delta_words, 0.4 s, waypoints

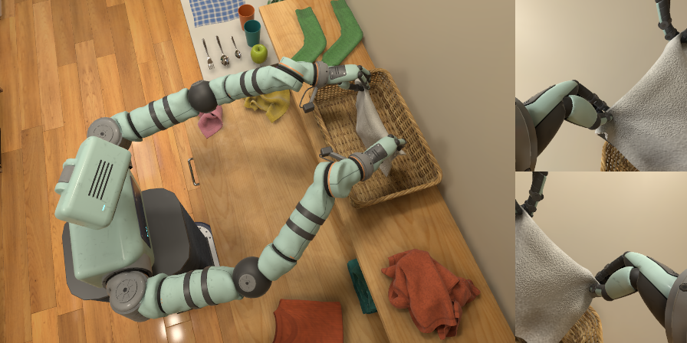R 299 804 387, 61 72 34, 63 -70 34, 1, tips 15 31 104, 17 46 106, 5 44 106. L 247 804 563, 69 72 5, -71 70 -6, 0, tips 14 -31 104, 18 -45 106, 4 -42 106. Base. Camera 2130, -3 93 38, 100 4 0

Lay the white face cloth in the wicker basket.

R left 76 down 63 near 23 tipnear 10 tipleft 18 close 1t501523489i499482491m500491495 L left 76 down 64 near 23 tipnear 2 tipleft 20t501476489i498519491m501510495 B500500500
